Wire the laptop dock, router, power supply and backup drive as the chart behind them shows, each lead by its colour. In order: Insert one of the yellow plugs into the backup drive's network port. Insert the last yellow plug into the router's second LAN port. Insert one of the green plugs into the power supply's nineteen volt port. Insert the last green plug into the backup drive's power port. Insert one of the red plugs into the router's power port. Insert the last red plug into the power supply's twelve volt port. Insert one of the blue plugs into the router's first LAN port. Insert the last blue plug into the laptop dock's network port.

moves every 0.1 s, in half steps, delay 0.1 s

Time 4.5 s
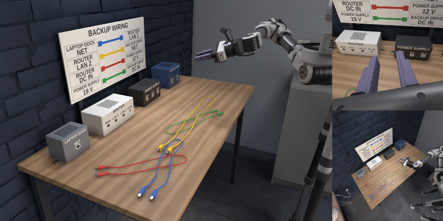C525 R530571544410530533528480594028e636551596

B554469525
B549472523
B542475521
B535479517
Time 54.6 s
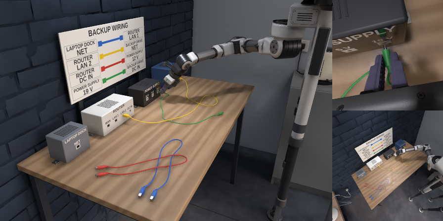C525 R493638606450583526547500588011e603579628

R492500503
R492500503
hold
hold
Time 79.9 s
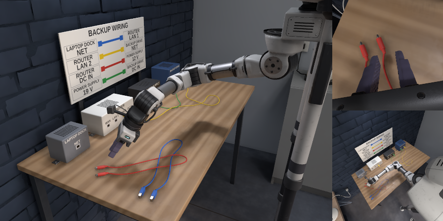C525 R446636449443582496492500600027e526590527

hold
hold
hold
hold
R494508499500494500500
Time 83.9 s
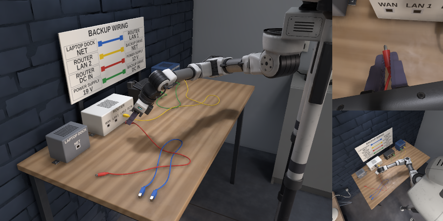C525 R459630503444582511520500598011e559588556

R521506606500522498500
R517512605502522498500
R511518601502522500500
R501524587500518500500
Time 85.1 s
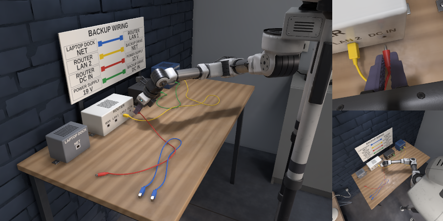C525 R462638542450582526547500588011e574590561

R494500503
R489500507
R487500510
R489500507
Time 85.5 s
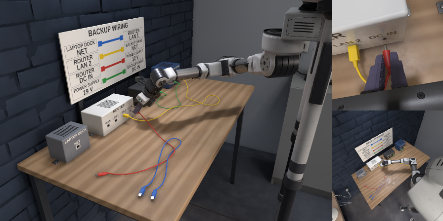C525 R461638542450583526547500588011e573590561

R491498505500502502500
R491498505
R492500503
R492500503
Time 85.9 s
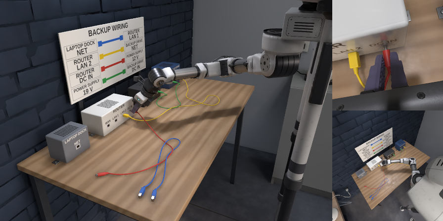C525 R459638544450582527547500588011e572589561

hold
hold
hold
R490500503
R485498506
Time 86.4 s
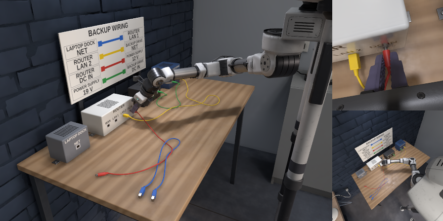C525 R458638544450582527548500588011e571589561

R481500508
R477502511
R479502511
R475504511502498504500
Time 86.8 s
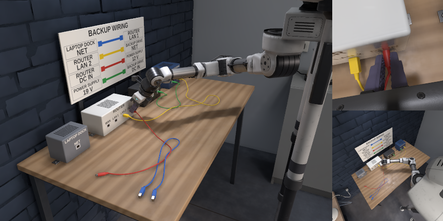C525 R457638545451583526548500588011e570589560

R475504511
R477502511
hold
hold
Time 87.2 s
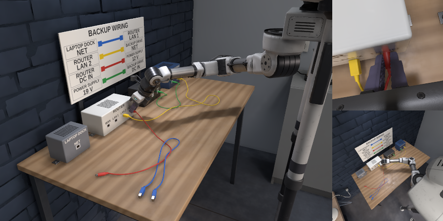C525 R456638545452584526547500588011e569588560

hold
R487502506
R492500503
R496500500
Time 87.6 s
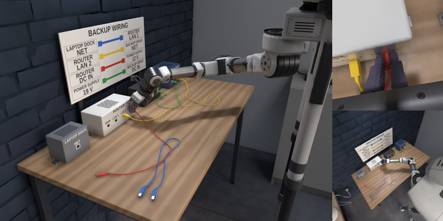C525 R456638545451583527547500588011e569589560

R500498498
R502498498
hold
hold
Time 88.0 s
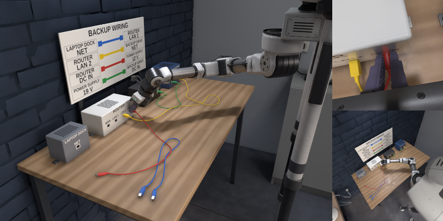C525 R456638545450582527547500588011e570589560

R502498498500500500516
hold
hold
hold
hold
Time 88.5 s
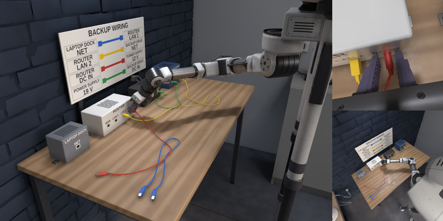C525 R456638545450582527547500588027e570589560

hold
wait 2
R513480492
R524460479500498500500
R526454448500490500500
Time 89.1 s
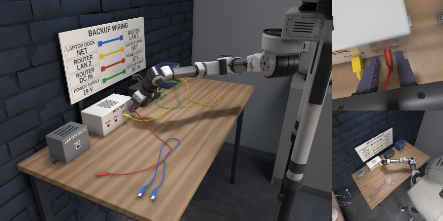C525 R459633543449582527547500588027e572587561

R520460415500482500500
R511472396500480500500
R505482391500480498500
R498490387500480498500
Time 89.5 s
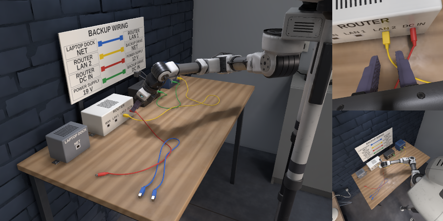C525 R461627522446582520534500594027e567585561

R494494388500480500500
R492498388500480500500e444498475
R492500388500480500500e442496471
R490502388498480500500e439498465
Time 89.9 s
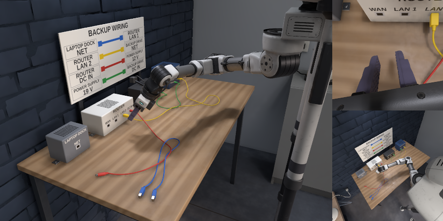C525 R460626501444582513521499598027e558585557

R488504389498480500500
R486506389500480500500
R486508389500480500500
R484512389500480500500
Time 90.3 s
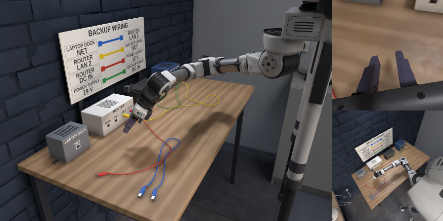C525 R456627473443582503504500600027e541585545

R482514389500480500500
R478518392500480502500
R477520398498480502500
R477524412498482500500
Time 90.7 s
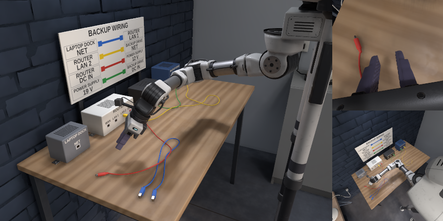C525 R452630452443582496491499600027e531586535

R477526432500486500500
R479526458500490500500
R483522478498494500500
R491512491498496500500
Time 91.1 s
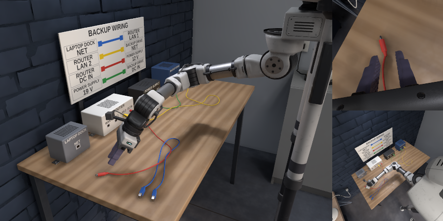C525 R447636440444582490482500598027e524588524

hold
hold
hold
R494506499500498500500
R487514496500496500500
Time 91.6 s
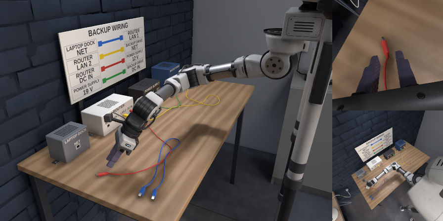C525 R447637439444582488480500598027e524589523

R481524490500492500500
R474530487500490502500
R477530491
R483526494500498500500
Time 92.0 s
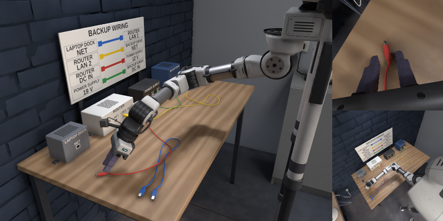C525 R443642437445582486475500597027e523591521

R490520497
R494516499
R498510500
hold
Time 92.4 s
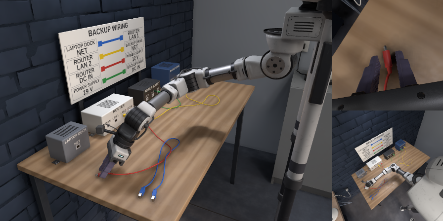C525 R440646436445582485474500597027e523592519

hold
R500504500500500500474
hold
hold
hold
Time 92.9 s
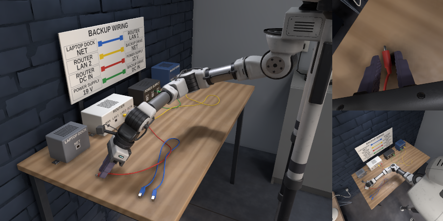C525 R440646437444582486475500597016e523592519

hold
hold
hold
hold
R502486502
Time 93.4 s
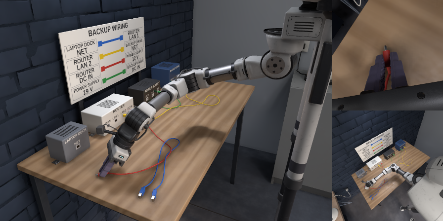C525 R440646436444582485474500597011e523592519

R505468509500502498500
R515456540500508500500
R527454573500512500500e527478559
R534462593500514500500
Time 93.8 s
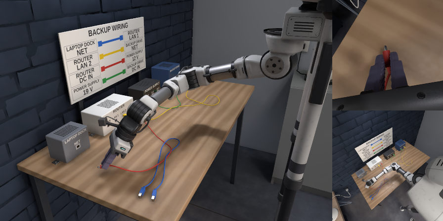C525 R442640442444582487478500598011e524590523

R536474598500516498500
R537482600500516500500
R537484600500516500500
R537488602502516498500
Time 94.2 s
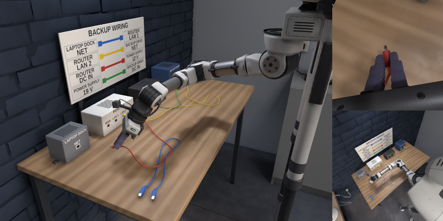C525 R452633466442582494491501600011e538588542

R537490602502514498500
R537490600500514500500
R535492600500516500500
R535494602500516500500e572488543
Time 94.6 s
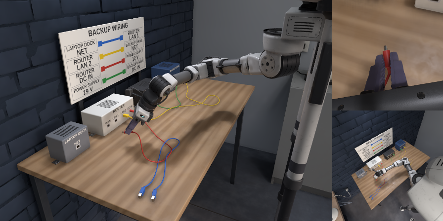C525 R460631488442582501502500600011e554587554

R535496602500516498500
R535496602500516498500
R533496603500514500500
R531498603502514500500
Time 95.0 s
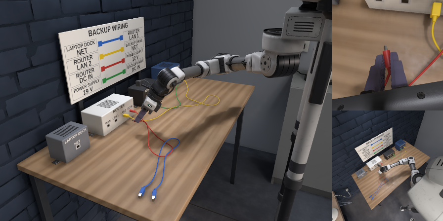C525 R468630511443582508514500599011e572585562

R533498603500516500500
R531500603500516500500
R529502603500516500500
R529504603502516500500
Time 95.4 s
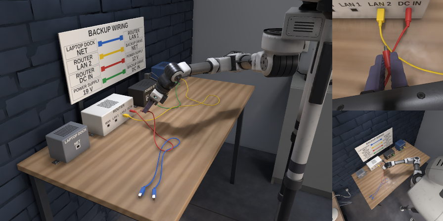C525 R474630530444582513524500597011e584585565

R529504605500516500500
R525506606500516500500
R523508606500516500500
R519512604502514500500e534492502
